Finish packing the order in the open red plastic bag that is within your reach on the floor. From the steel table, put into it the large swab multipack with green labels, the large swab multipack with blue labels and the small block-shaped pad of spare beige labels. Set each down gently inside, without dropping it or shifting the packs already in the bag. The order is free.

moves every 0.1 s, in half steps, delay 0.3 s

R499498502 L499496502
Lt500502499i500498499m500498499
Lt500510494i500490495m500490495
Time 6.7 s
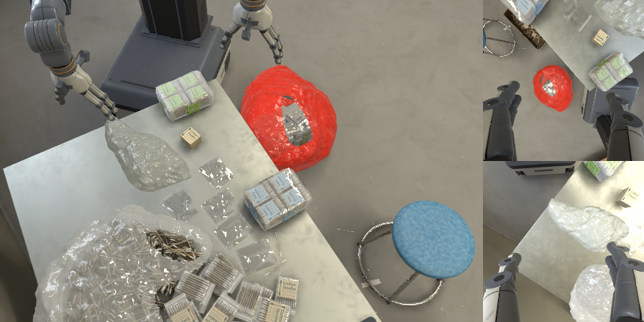C561 R401710409500600500596500473126t500425646i512574647m488574647e396649435 L508689439500600500404500528126t500575645i512426647m488426647e498632462

Lt500519488i500480489m500480489
Lt500523483i500476484m500476484
Lt500518485i500480486m500480486
hold
Li500495496m500495496
hold
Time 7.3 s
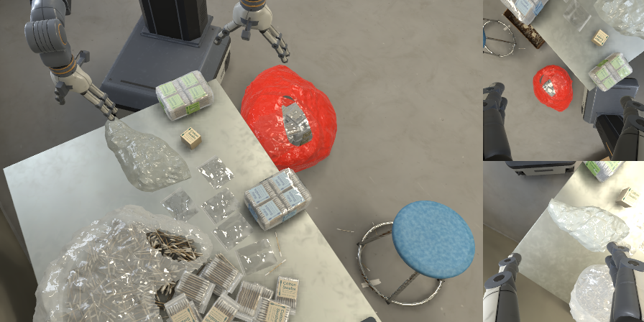C561 R401710409500600500596500473126t500425646i512574647m488574647e396649434 L508689439500600500404500528126t500595632i512406635m488406635e498632462

Lt500499501i500501500m500501500
R494496508 L502498501497502500500t500491508i500510506m500510506
R485496519 L503500500494504501500t500488510i500513508m500513508
R477496527 L504504498489508504500t500488510i500513509m500513509
R472498534 L505506494482514507500t500489509i500511508m500511508
R468498538 L506508492477518507500t500495503i500503502m500503502
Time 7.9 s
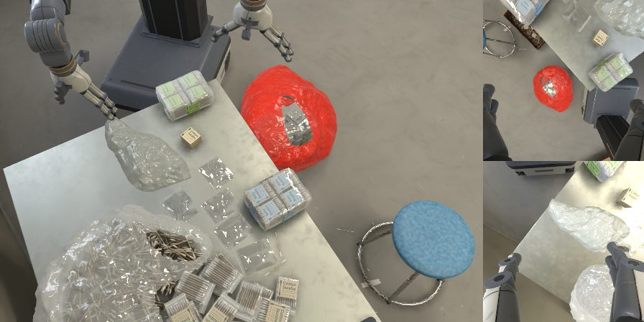C561 R400710410500600500596500473126t500425646i512574647m488574647e396649435 L508689439500600499404500529126t500597630i512403632m488403632e498632462

R466498542 L503510492473520509500t500485508i500512506m500512506
R463496545 L501512496473522512500t500495503i500506503m500506503
R461496548 L496512499472524514500t500489505i500510505m500510505
R460498550 L490512503473524515500t500502499i500500501m500500501
R455498552 L485512506472522517500t500505497i500496498m500496498
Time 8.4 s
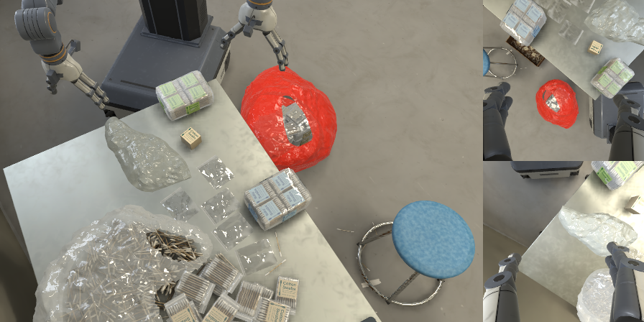C561 R392710419500600500596499473126t500425646i512574647m488574647e389649444 L509691437491598481409500542126t500581641i512418642m488418642e502635469

R453498555 L481512511474522518500t500507497
R452498556 L478512516475522519500
R452498556 L474512521477522520500
R452498556 L471512525477522520500
R453498558 L468512531477522520500
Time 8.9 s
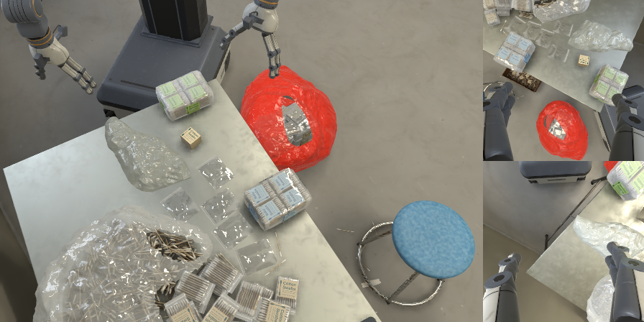C561 R381710432501600500596499473126t500425646i512574647m488574647e380649457 L506695438472589463420500560126t500583641i512418642m488418642e508642479

R453498558 L468514536479522521500
R452498556 L467514540480522523500
R453498555 L465512546480524523500
R454498553 L464512550481524525500
R458498551 L465514556482524527500
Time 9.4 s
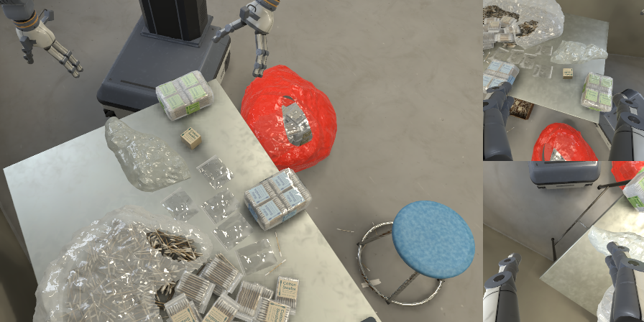C561 R369710447501600499596499473126t500425646i512574647m488574647e370649471 L497699445449573455434500575126t500584640i512417641m488417641e512652490

R461498548 L464514560485522526500
R463498545 L465514566485522526500
R466498542 L467514566486522525500
R468498538 L473512562490520523500
R472498534 L480508550494516518500
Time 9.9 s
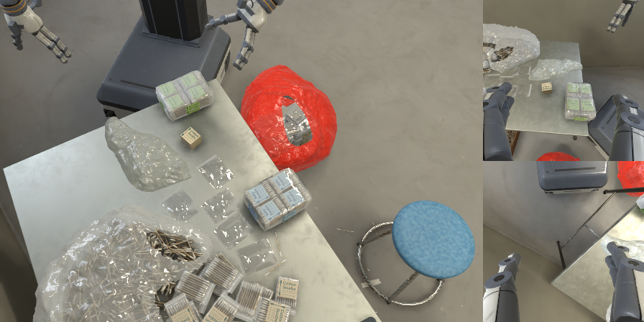C561 R358710460501600499596499473126t500425646i512574647m488574647e361649484 L488702459426551457450500587126t500584640i512417641m488417641e515665500

R475498529 L486504535495512514500
R483498519 L493502520497508508500
hold
R498498503
hold
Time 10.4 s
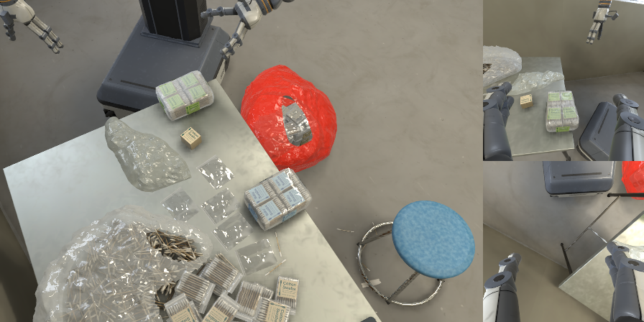C561 R351710469500600499596499473126t500425646i512574647m488574647e355649493 L482704472413534465463500593126t500584640i512417641m488417641e516676507

hold
hold
R500498500
hold
R499496502
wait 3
R500502500 L499500502
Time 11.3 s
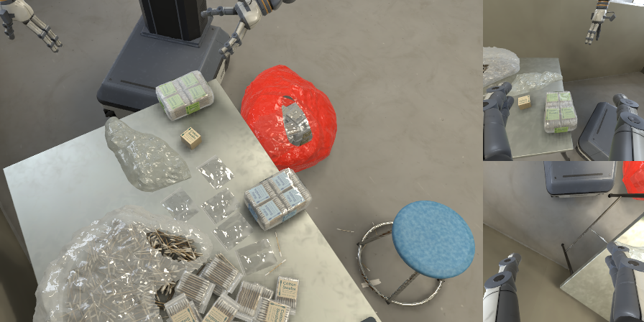C561 R350710469500600500596500473126t500425646i512574647m488574647e355649494 L482705472412534466464500593126t500584640i512417641m488417641e517676507

R500512500e500514500 L499510502e499512502
R500524500e500528500 L499524502e500526500
R500538500e500540500 L500538500e500540500
R499546502e500546500 L500546500e500548500
R499550502e500550500 L499550502e500550500
R499550502e500550500 L499548502e500550500
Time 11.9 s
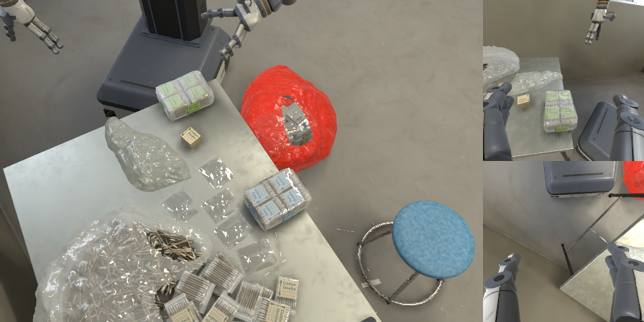C561 R350713469500600500596500473126t500425646i512574647m488574647e355652494 L482707472412534466464500593126t500584640i512417641m488417641e516679507

R500544500e500546500 L500544500e500546500
R500542500e500544500 L500540500e500542500
R500538500e500540500 L500538500e500540500
R499536502e500538500 L499536502e500538500
R499540502e500542500 L499540502e500542500
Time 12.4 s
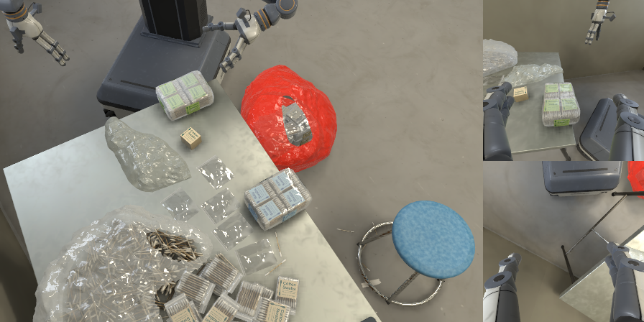C561 R350726469500600500596500473126t500425646i512574647m488574647e355664494 L482720472412534466464500593126t500584640i512417641m488417641e517692507

R499546502e500548500 L499544502e500546500
R500546500e500548500 L500544500e500546500
R500540500e500542500 L500540500e500542500
R500534500e500536500 L500534500e500538500
R500538503e500540500 L500538500e500540500
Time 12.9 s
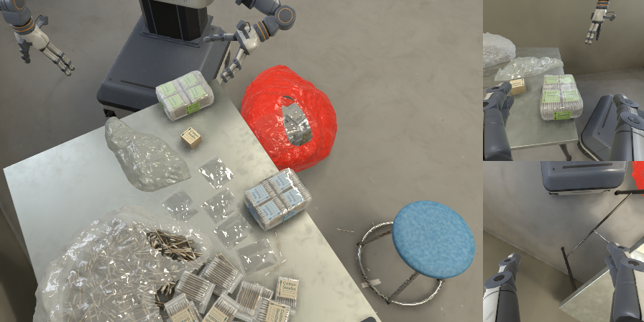C561 R350737469500600500596500473126t500425646i512574647m488574647e355675494 L482731472412534466464500593126t500584640i512417641m488417641e516703507

R500536503e500538500 L499536502e500538500
R500530500e500534500 L499530502e499534502
R500518500e498522499 L499516502e499522502
L500504500
hold
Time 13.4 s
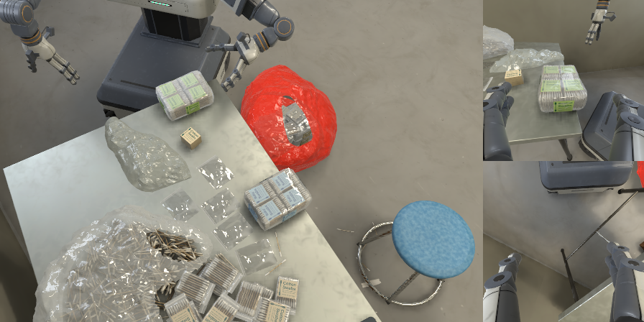C561 R350747469500600500596500473126t500425646i512574647m488574647e355686495 L482742472412534466464500593126t500584640i512417641m488417641e517713507

hold
hold
hold
L494508498
L486518495
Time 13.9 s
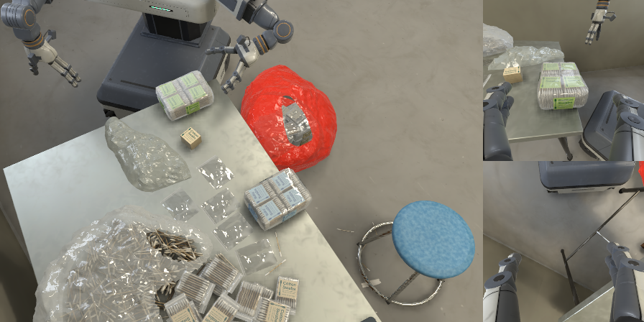C561 R350750469500600500596500473126t500425646i512574647m488574647e355688495 L482744472412534466464500593126t500584640i512417641m488417641e516716507

L474532491
L467542487
L463546486
L463542486
L464534488
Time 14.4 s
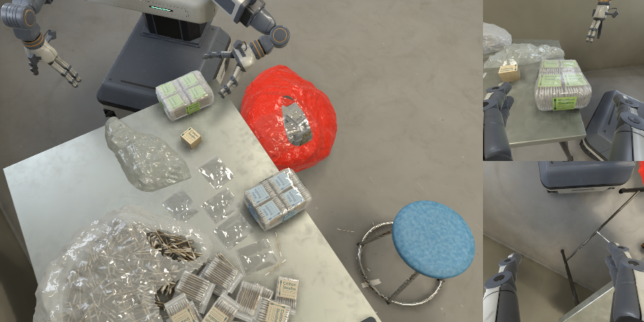C561 R350750469500600500596500473126t500425646i512574647m488574647e355688494 L478749470412534466464500593126t500584640i512417641m488417641e514719506

L469526488
L474516491
L485508493
L492504497
hold
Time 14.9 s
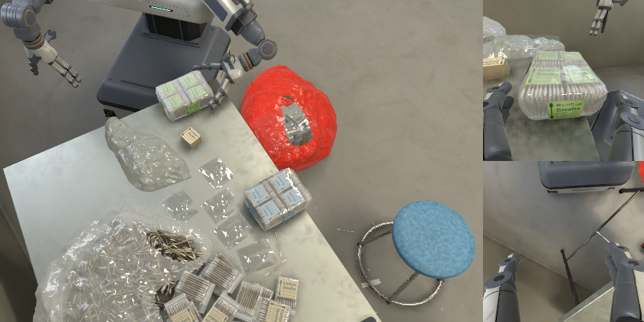C561 R350750469500600500596500473126t500425646i512574647m488574647e355688495 L469759467412534466464500593126t500584640i512417641m488417641e507727503

L499498502
hold
Lt500493504i500504502m500504502
L497498498t500485505i500511505m500511505
L492498497i500511505m500511505
L492500497t500499501i500509504m500509504
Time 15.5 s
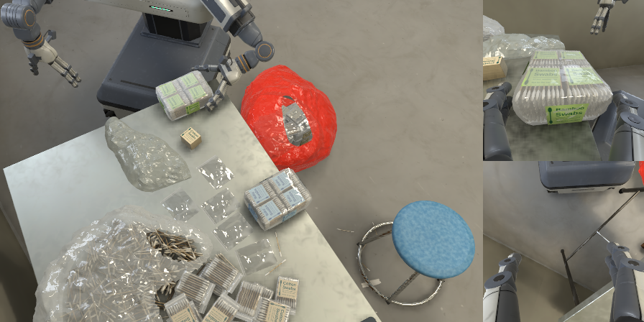C561 R350750469500600500596500473126t500425646i512574647m488574647e355688494 L468760466412534466464500593126t500584641i512417641m488417641e505728503

L492500497t500510496i500495498m500510502
Lm500514501
Lt500506497i500493497m500512500
Lt500492504i500511504m500502501
Lt500476509i500523507m500507503
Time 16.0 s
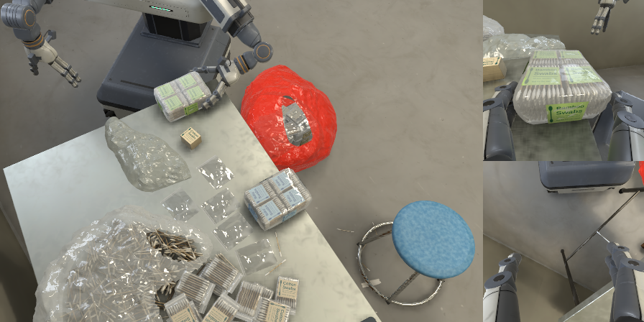C561 R350750469500600500596500473126t500425646i512574647m488574647e355688494 L466760465412534466464500593126t500579643i512424645m488432647e504728502

Lt500464510i500531508m500517504
Lt500467508i500527505m500527504
Lt500468507i500528503m500533502
Lt500471505i500528502m500533501
Lt500472505
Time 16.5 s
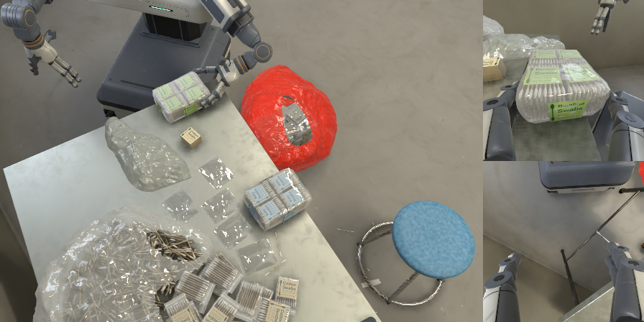C561 R350750469500600500596500473126t500425646i512574647m488574647e355688494 L466760466412534466464500593119t500571646i512433648m488435647e504728502

Li500524502
hold
hold
Lt500473501i500523500m500528499
hold
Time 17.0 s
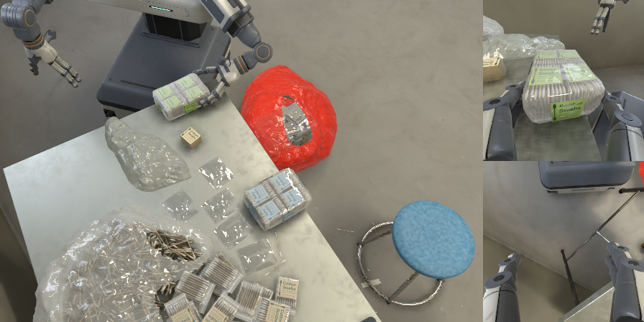C561 R350750469500600500596500473126t500425646i512574647m488574647e355688494 L466760466412534466464500593105t500564648i512441649m488443648e504728502

Lt500474500i500523499m500528498
hold
hold
hold
Lt500479500i500523498m500529497
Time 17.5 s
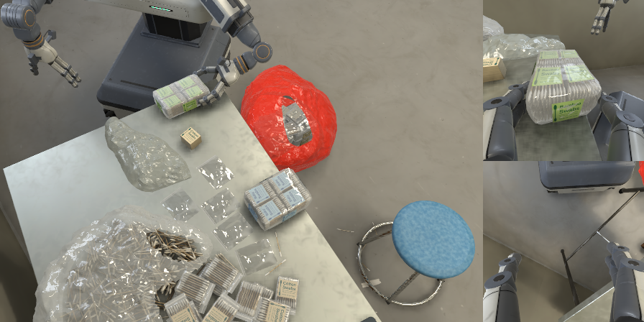C561 R350750469500600500596500473126t500425646i512574647m488574647e355688494 L466760465412534466464500593093t500557648i512447649m488448648e504728502

Lt500474497i500525497m500531496
hold
L501492498501502496500
L502484494504506491500t500478499i500520498m500526497
L504472488508510486500t500484500i500515499m500516499
L505464484510514480500t500491500i500510499m500511499
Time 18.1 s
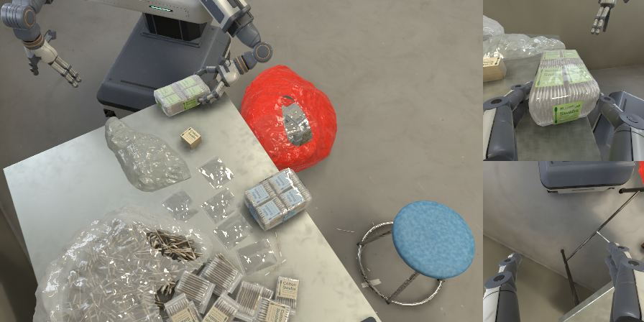C561 R350750469500600500596500473126t500425646i512574647m488574647e355688494 L466760465412534466464500593083t500552646i512452648m488453648e504728502

L507456480511518473500t500496500i500506499m500507499
L506452479512520471500t500499501i500503500m500504500
L506452479512520469500t500501501i500500499m500502500
L505454481512520469500t500502501i500498500m500501500
L502456484509520469500t500502500i500497500m500500499
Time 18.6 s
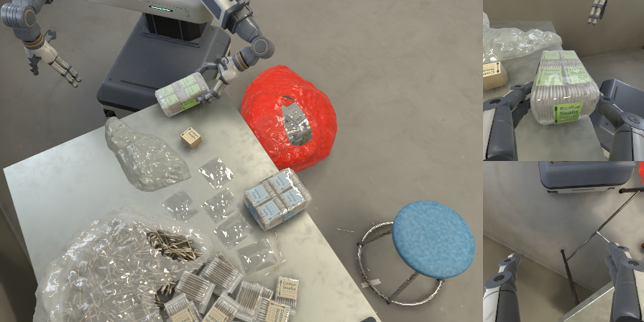C561 R350750469500600500596500473126t500425646i512574647m488574647e355688494 L468752462417552480475498597083t500553646i512452648m488453647e504716494

L501460486509520469500t500499500i500504500m500509499
L500460490507520468500t500493499i500508499m500511499
L498462493507518465500t500489499i500511499m500515499
L496462499507514465500t500490500i500508500m500513500
L494464501507512465500t500492501i500506500m500508500
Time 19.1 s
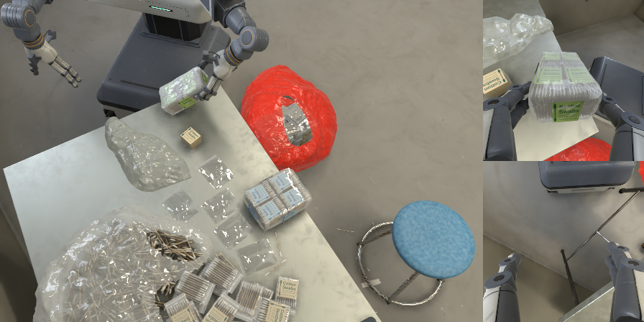C561 R350750469500600500596500473126t500425646i512574647m488574647e355688494 L469742458434575499492494599089t500557646i512450647m488452647e498697481

L494466505505508464500t500493501i500505500m500507500
L493468510504506462500t500494501i500504500m500507500
L496470509504502462500m500507500
L499474504505500461500t500493501m500508500
L503478500505500461500t500492501i500507500m500513500
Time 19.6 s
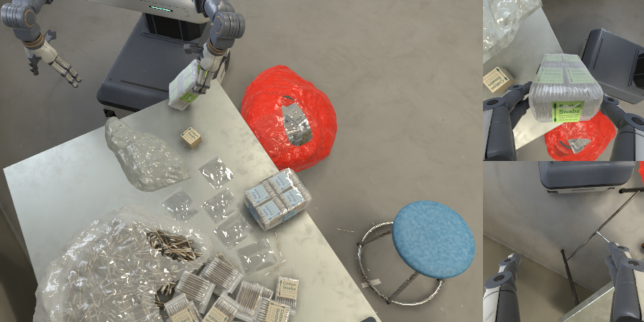C561 R350750469500600500596500473126t500425646i512574647m488574647e355688494 L468734458462592509500490599090t500557645i512450647m488450647e485682475

L507480498504500462500t500491501i500508500m500514500
L521482496504500465500m500515500
L535486497503500470500i500508500m500513500
L560490498503502477500m500511500
L583492500502502481500m500510500
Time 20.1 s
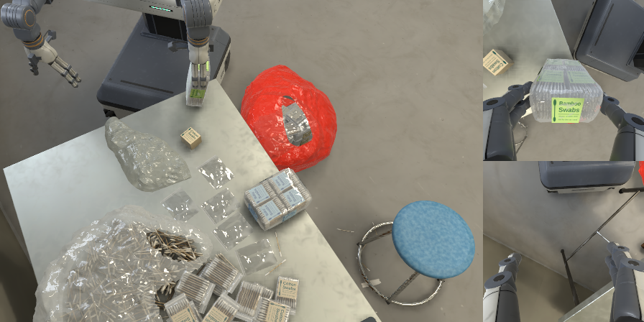C561 R350750469500600500596500473126t500425646i512574647m488574647e355688494 L470729459495599513496487599090t500557645i512450647m488450647e470674475

L600492504501500486500
L610492508501500488500
L613492514500500490500i500506500m500511500
L612496518500500490500
L611498522500500490500m500510500
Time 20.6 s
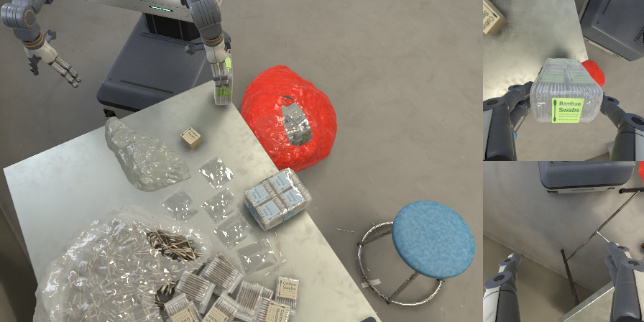C561 R350750469500600500596500473126t500425646i512574647m488574647e355688494 L490727458513598514494486599090t500557645i512450647m488450647e474673473

L610500524502500491500
L609504528502500491500
L607510534500500490500
L604516539501500488500
L602520541501500488500
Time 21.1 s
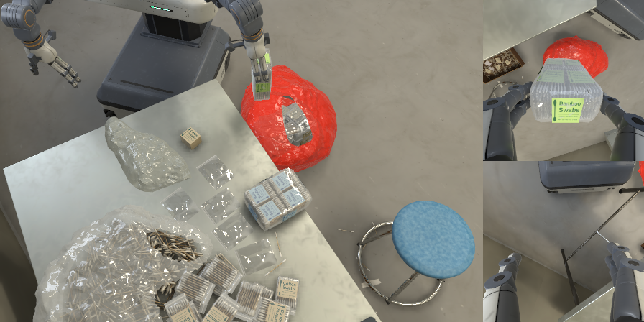C561 R350750469500600500596500473126t500425646i512574647m488574647e355688494 L519727463520597515493486599090t500557645i512450647m488450647e494673475

L598528543500500490500
L593536546500500490500m500512500
L583540543502500491500
L571540539502502491500
L551532529m500511500
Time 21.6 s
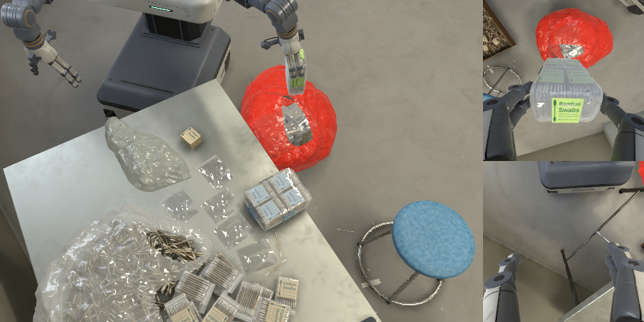C561 R350750469500600500596500473126t500425646i512574647m488574647e355688494 L546733473528595516491486599090t500557645i512450647m488450647e512678482

L530520520501500496500
L514506508
L503500502
hold
hold
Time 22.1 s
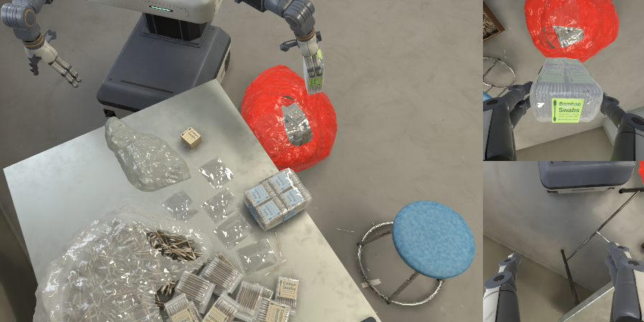C561 R350750469500600500596500473126t500425646i512574647m488574647e355688494 L561742481532593517491486599090t500557645i512450647m488450647e523686488

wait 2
R500500500 L499498502
R500508500e498510499 L499506502e499508502
R499518502e498520499 L499518502e499520502
R499530502e498532499 L500528500e499532502
R499540502e498542499 L500536500e500540500
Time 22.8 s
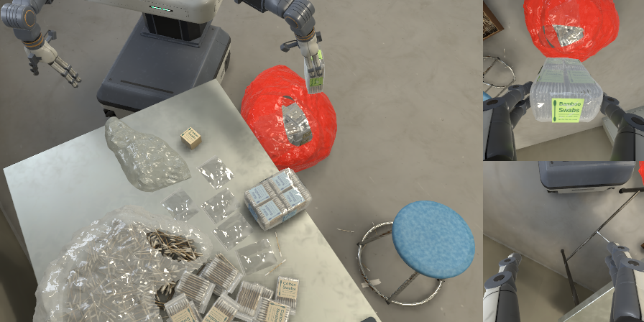C561 R350750469500600500596500473126t500425646i512574647m488574647e355689494 L561743481533593517491486599090t500557645i512450647m488450647e523687488

R500548500e498550499 L497546500e499548502
R500556500e498554499 L497554500e497554500
R500548500e498548499 L500548500e499548502
R499540502e498542499 L500538500e500542500
R499540502e498542499 L499536502e499540502
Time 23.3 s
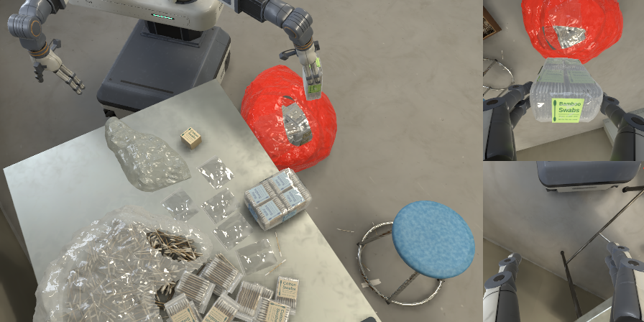C561 R350760469500600500596500473126t500425646i512574647m488574647e355698494 L561753481533593517491486599090t500557645i512450647m488450647e523696488

R499540502e498542499 L499536502e499540502
R500540500e498542499 L500538500e499542502
R500542500e498544499 L500540500e499544502
R500544500e498546499 L499542502e499546502
R499544502e498546499 L499542502e499546502
